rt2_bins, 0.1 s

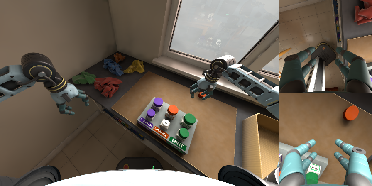R 484 -365 119, -1 1 -100, -20 -98 -1, 48, tips 19 -32 131, 19 32 131, -19 32 131, -19 -32 131. L 364 296 193, 1 0 -100, 68 -73 1, 51, tips 19 34 131, 19 -34 131, -19 -34 131, -19 34 131. Base. Head 0 51. Camera 129 0 581, 63 0 -78, 0 -100 0

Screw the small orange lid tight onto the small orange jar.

0 138 113 121 128 129 149 145 128 128 128 128 128 128 128 128 128 128 128 128 128 128 128 128 128 128 137 128 128 128 128 128 128 128 128 128 128 128 128 128 128 128 128 128
